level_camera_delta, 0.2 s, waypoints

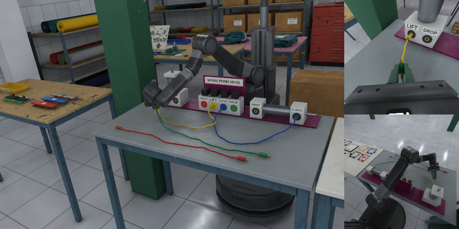R -153 608 1535, -2 65 76, 100 0 3, 14. Base. Camera 684, -4 40 92, 99 11 0

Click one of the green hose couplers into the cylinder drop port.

R521502522500518499486
